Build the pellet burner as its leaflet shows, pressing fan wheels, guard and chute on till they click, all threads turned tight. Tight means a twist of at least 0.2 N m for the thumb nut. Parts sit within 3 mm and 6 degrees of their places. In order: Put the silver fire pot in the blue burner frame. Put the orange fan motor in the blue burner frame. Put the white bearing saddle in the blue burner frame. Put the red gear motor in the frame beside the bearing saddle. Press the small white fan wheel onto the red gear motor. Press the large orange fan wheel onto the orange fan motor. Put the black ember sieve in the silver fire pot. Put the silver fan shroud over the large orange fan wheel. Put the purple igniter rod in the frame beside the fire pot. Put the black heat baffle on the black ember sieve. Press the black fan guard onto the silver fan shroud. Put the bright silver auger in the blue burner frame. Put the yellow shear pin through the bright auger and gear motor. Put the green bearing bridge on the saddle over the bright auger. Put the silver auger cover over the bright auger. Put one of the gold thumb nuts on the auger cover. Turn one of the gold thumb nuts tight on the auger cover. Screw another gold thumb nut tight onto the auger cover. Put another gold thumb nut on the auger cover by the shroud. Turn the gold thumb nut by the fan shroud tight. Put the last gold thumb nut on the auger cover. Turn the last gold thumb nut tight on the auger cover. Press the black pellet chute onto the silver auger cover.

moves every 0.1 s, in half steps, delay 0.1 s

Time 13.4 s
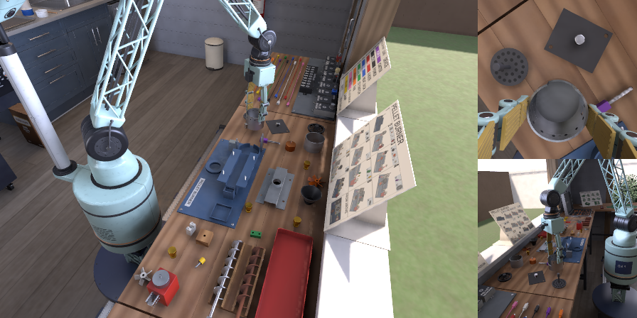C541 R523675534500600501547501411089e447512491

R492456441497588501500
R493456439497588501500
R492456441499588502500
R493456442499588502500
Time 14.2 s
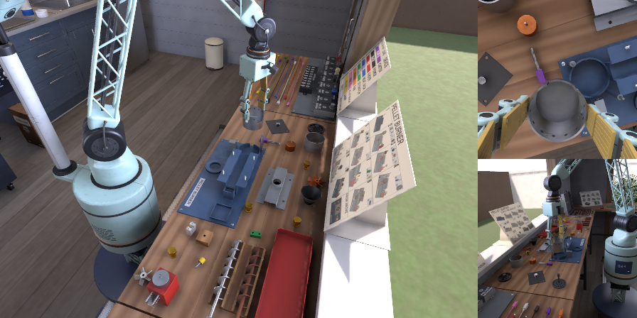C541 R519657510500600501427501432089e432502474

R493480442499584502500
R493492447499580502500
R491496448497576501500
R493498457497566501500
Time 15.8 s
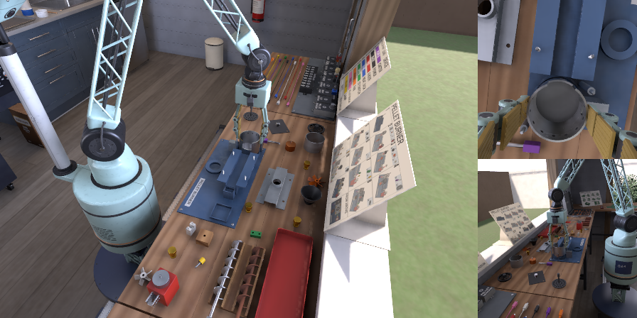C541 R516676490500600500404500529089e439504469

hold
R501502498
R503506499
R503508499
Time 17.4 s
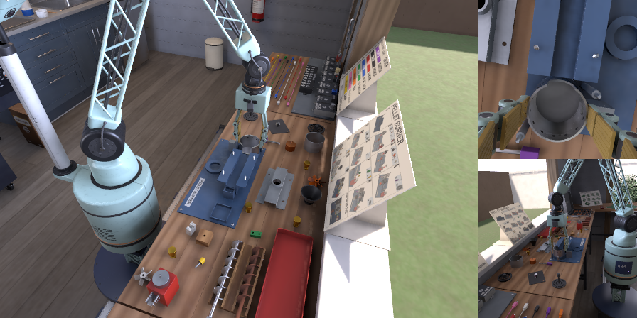C541 R516682490500600500404500529089e443506470

hold
hold
R500504500500500500512
hold
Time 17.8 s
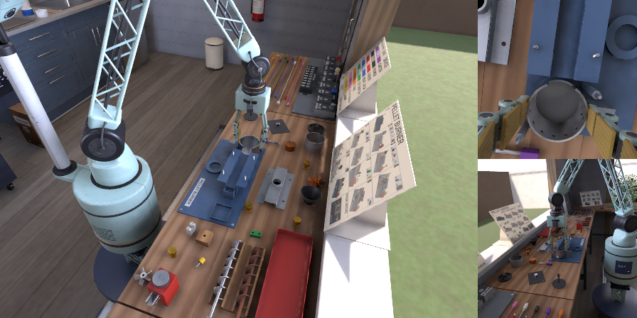C541 R516683490500600500404500529089e444506471

hold
hold
R500488500
R500468500
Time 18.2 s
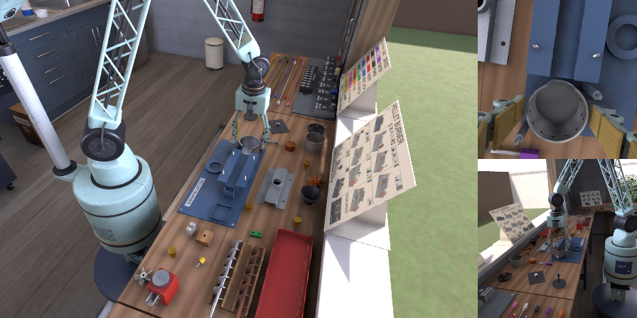C541 R516683490500600500404500529101e444506471

R500444500
R500426500
R498424499
R500432500
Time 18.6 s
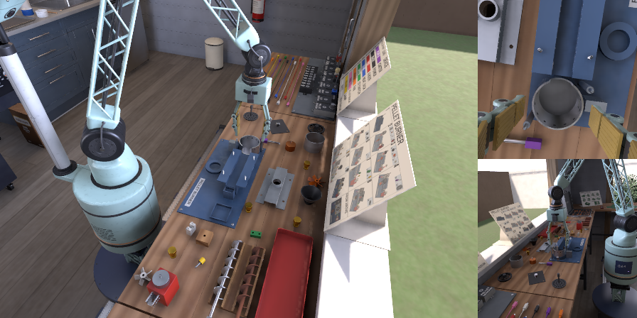C541 R516671490501600500404501529101e436503468

R500456500
R500480500
hold
R500502500
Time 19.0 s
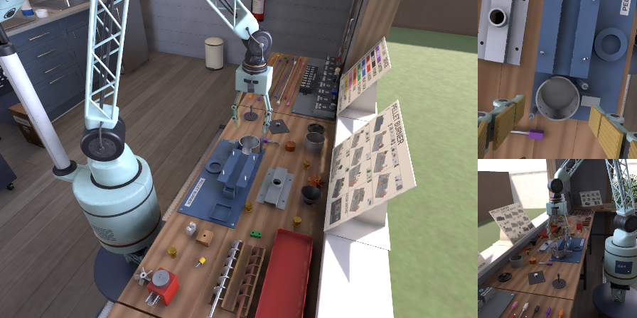C541 R516662490501600500404501529101e429500466

hold
B502500500
B508500500
B517500500
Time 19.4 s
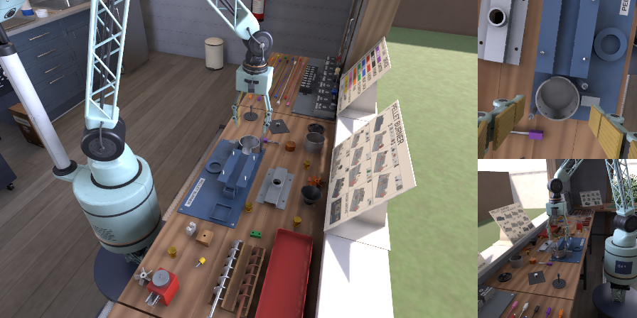C541 R516663490500600500404500529101e429501467

B527500500
B536500500
B544500500
B551500500
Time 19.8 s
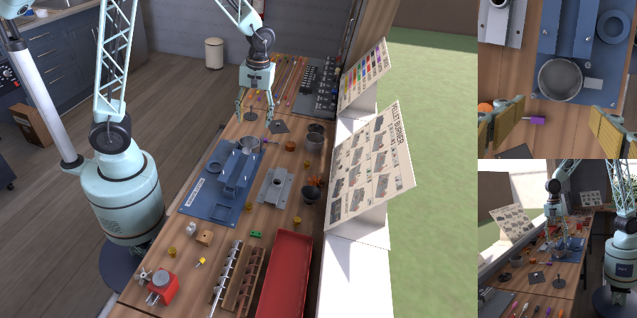C541 R519663502500600500404500529101e432501476

B557499500
B561499500
B564500500
B567500500
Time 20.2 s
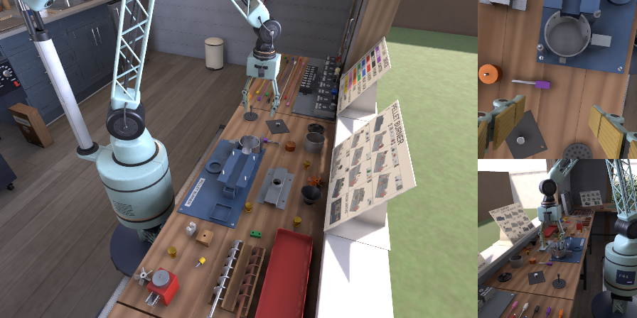C541 R527663525500600500404500529101e439501498

B568500500
B567500500
B565500500
B563500499
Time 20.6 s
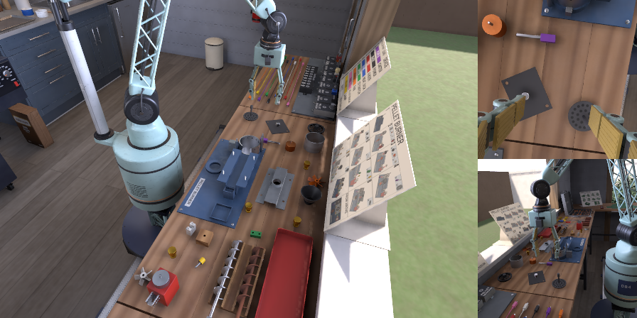C541 R535663552500600500404500529101e447501525

B558499499
B553499500
B546500500
B539501500
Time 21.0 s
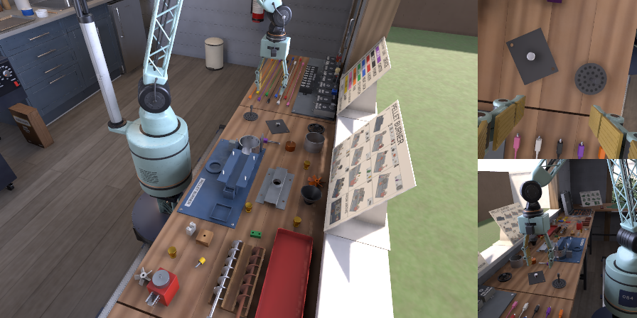C541 R542663575500600500404500529101e455501549

B530500500
B521499500
B512500500
hold
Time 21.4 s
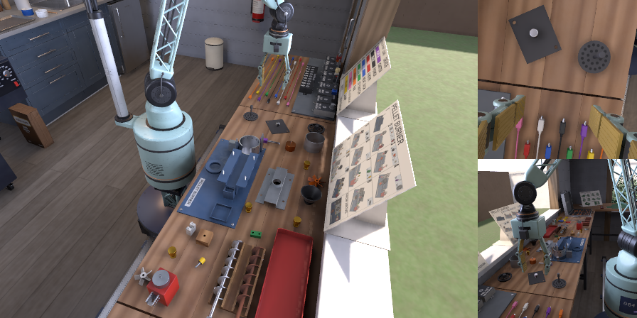C541 R545663586500600499404500529101e459501562

hold
hold
hold
hold
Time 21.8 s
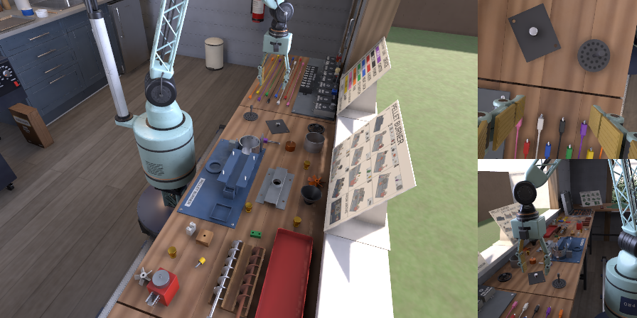C541 R545663586500600500404500529101e459501563

R502490494500498500460
R503482485500494500460
R508488467500486500460
R512504450500476500500
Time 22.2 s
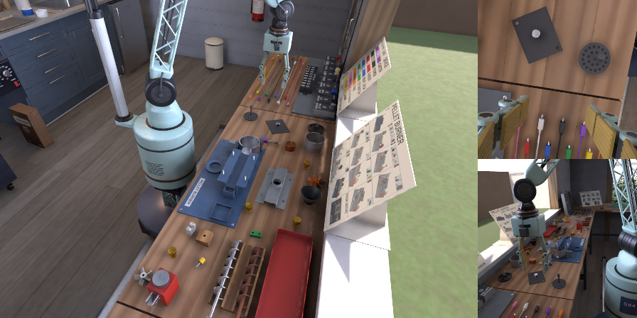C541 R545660584500600500403500526083e458500562

R519518426500466500500
R521524408500460500500
R527530393498454499500
R527532385496448499500
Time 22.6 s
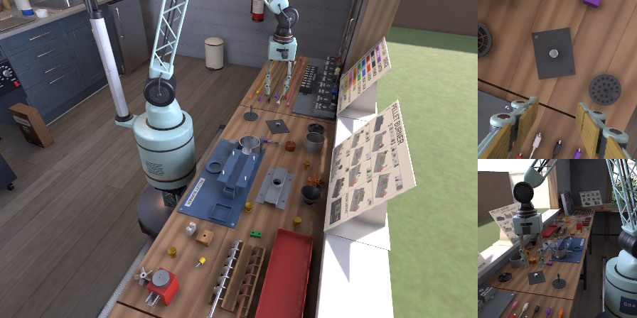C541 R549664568500600502400500500061e461501557

R527532381496448499500
R529532382496448499500
R527532381495448497500
R526532383495448497500
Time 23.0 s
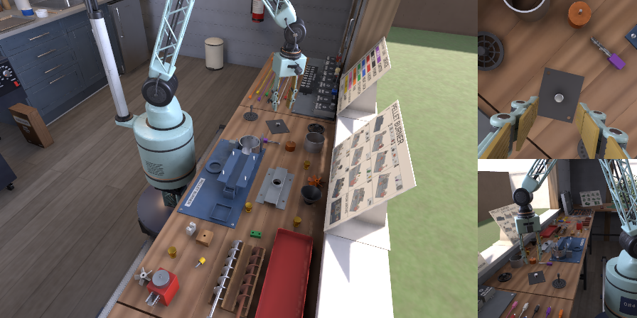C541 R555671543499600503407500463061e469504548

R528532384494448498500
R528530391494452498500
R523528402494458498500
R519524414492462497500
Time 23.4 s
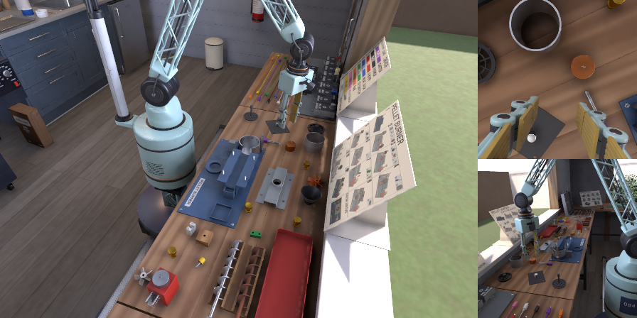C541 R560677520499600503427501432061e478508536

R518520430494468498500
R514516444494476498500
R511516459494484498500
R505516475496488499500
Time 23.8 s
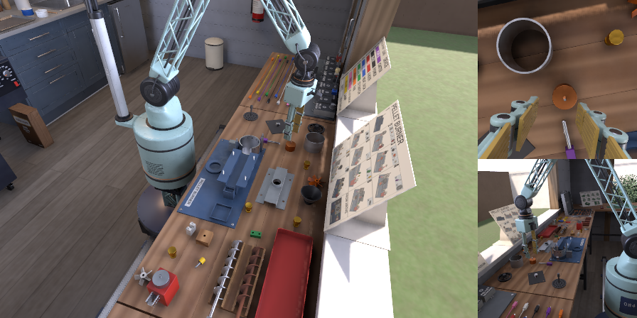C541 R563681506499600502443501418061e484512529

R503510488
hold
R500498500
hold
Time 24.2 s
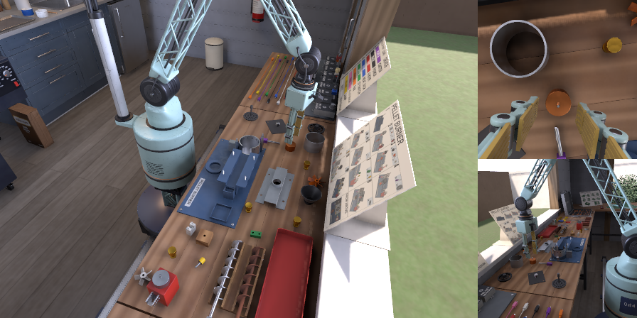C541 R564683504499600500446500416061e486513527

hold
hold
R500514500
R501528498499500497500
R501540498
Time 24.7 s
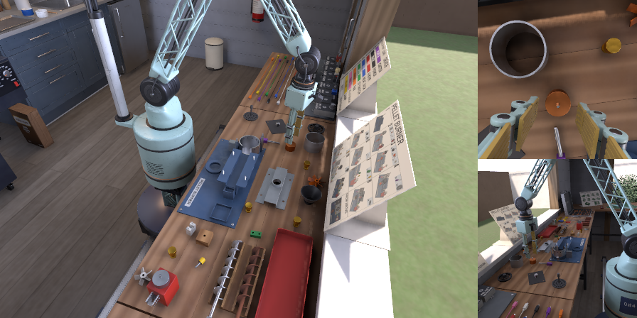C541 R564684503500600500446500416061e486513527

R498540499
R500536500500500500500
R500526500
R500512500
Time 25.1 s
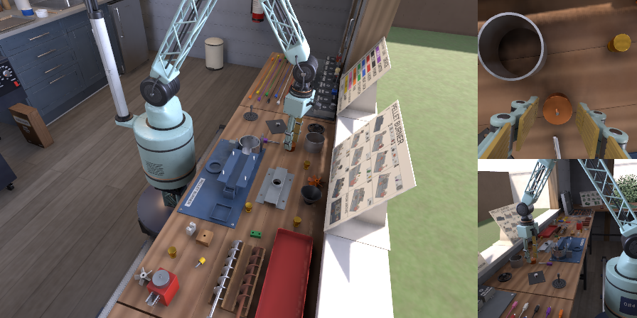C541 R564692503500600500446500416061e491516525

hold
hold
hold
R500500500500500500460
R500500500500500500460
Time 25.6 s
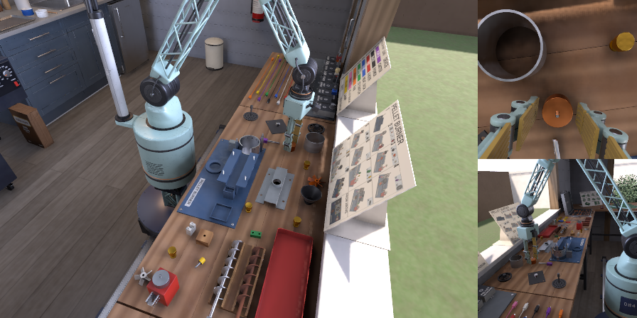C541 R564694503500600500446500416061e493517525

R500500500500500500460
R500500500500500500460
R500500500500500500490
R500500500500500500490
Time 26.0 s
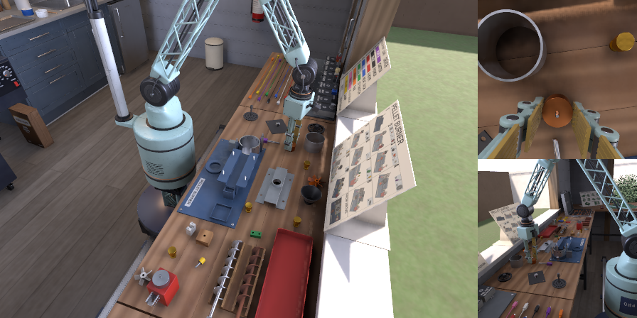C541 R564694503500600500446500416045e493517525

R497490501500500500490
R492474497
R476452489
R454434479
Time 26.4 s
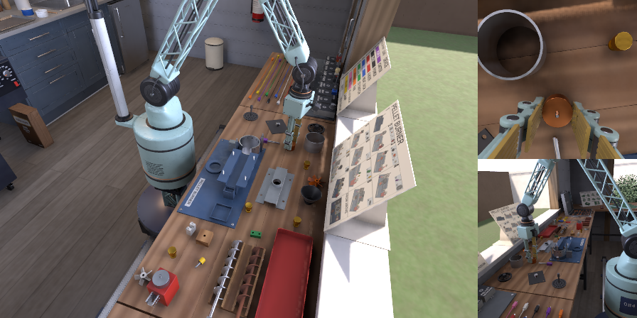C541 R563692503500600500446500416045e491516525

R435424471
R424418463
R419420462
R425424464
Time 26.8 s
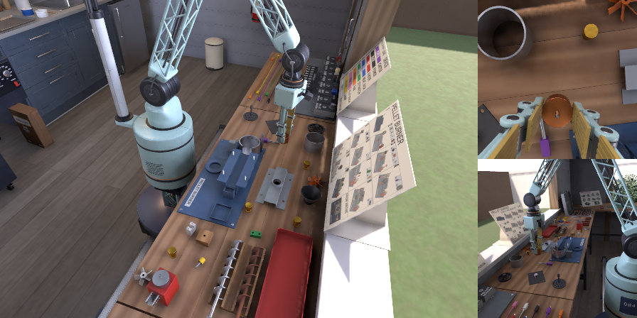C541 R551677498502600500446501416045e473507526

R429440466
R430460467
R422480462
R405492455
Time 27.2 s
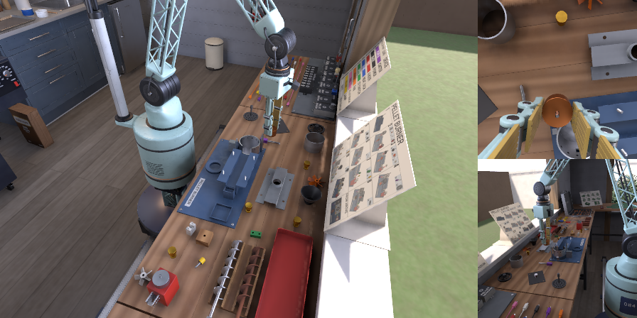C541 R536664491502600500446502416045e455500529

R392496449
R386498447498498503500
R389504449
R397514452
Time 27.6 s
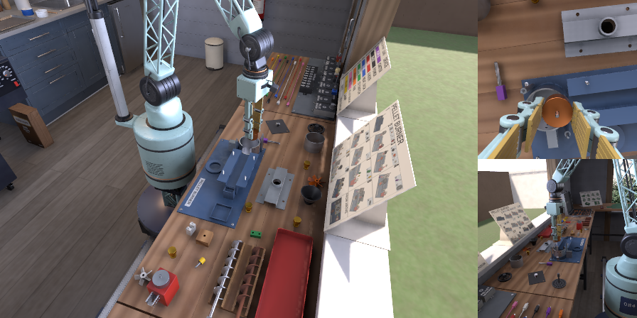C541 R514663481503600501447503415045e441497529

R407526456
R409542456
R418556461
R430568467
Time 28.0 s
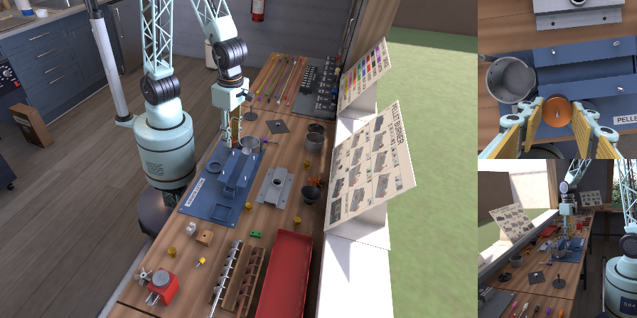C541 R494669472503600501447503415045e435496526

R446570476
R459564482
R473554489
R486540493
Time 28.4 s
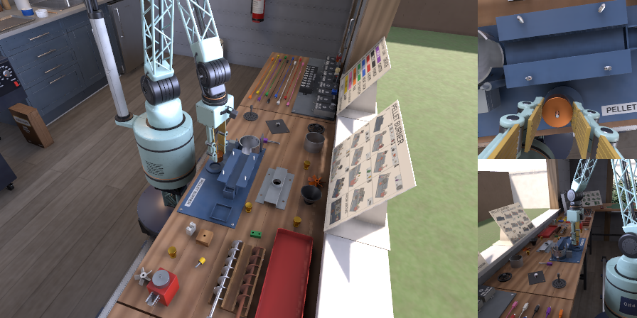C541 R482683467502600501447502415045e439499516

R493526496
hold
hold
hold
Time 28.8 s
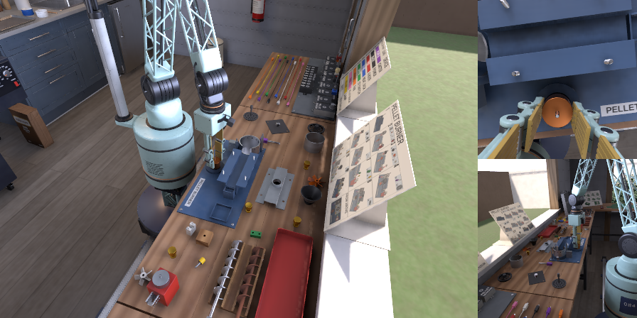C541 R480689466501600500447500415045e443501510

hold
R500502500
R501504498
R500506500
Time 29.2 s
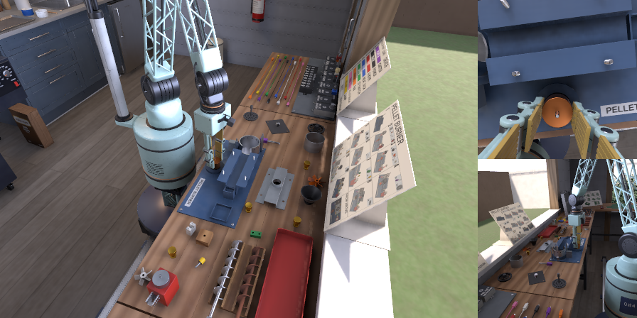C541 R480689466501600500447500415045e443501510

R500506500
R500504500
R500502500
hold
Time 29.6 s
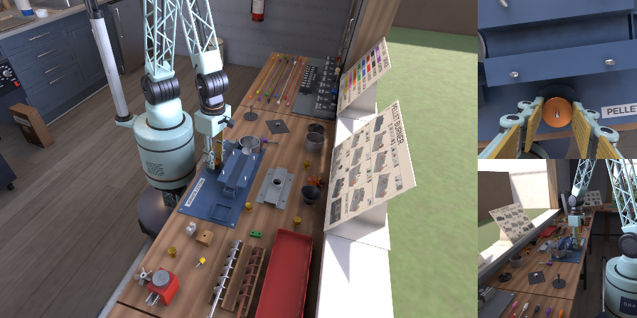C541 R480690465500600500447500415045e444502509

hold
R500502500
R500506500
R500510500
R500508500
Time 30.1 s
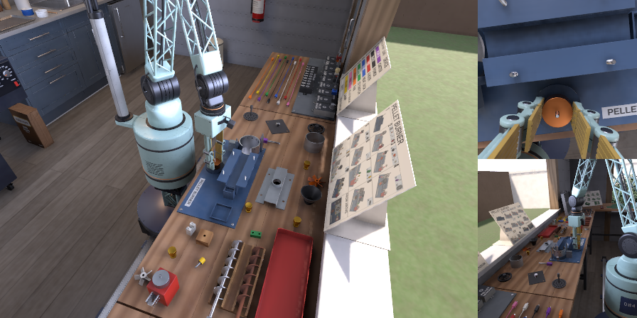C541 R480691465501600500447500415045e445502508

R500504500
hold
hold
R500504500500500500512
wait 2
